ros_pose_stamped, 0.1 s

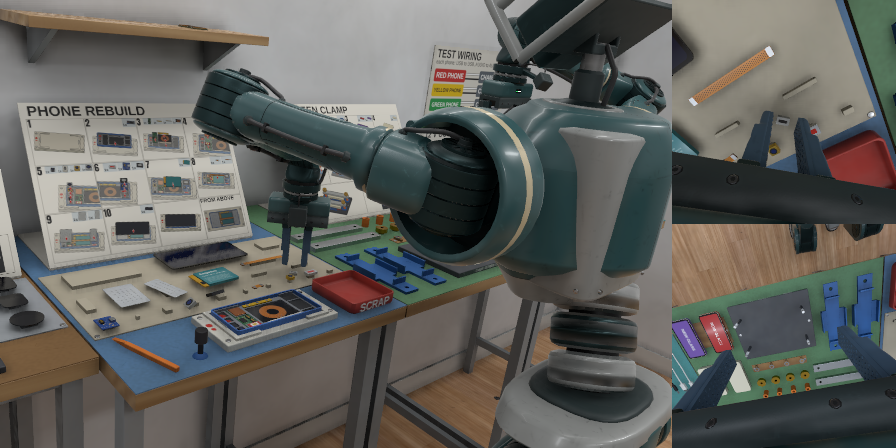R 312 -272 271, 0 0 -100, 0 100 0, 110. L 472 86 31, 0 -1 -100, -69 -72 1, 24. Base. Camera -346 793 460, 68 -67 -31, -67 -73 11
right_pose: {position: {x: 0.3121, y: -0.2723, z: 0.2707}, orientation: {x: 0.000, y: -1.000, z: 0.000, w: 0.000}}
right_gripper: {position: 0.1100}
left_pose: {position: {x: 0.4716, y: 0.0857, z: 0.0306}, orientation: {x: 0.927, y: -0.375, z: -0.001, w: 0.004}}
left_gripper: {position: 0.0244}
base: {forward: 0.0000, left: 0.0000, turn_left: 0.000}

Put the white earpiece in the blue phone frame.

left_pose: {position: {x: 0.4716, y: 0.0857, z: 0.0226}, orientation: {x: 0.927, y: -0.376, z: 0.000, w: 0.004}}
base: {forward: 0.0000, left: 0.0002, turn_left: 0.000}
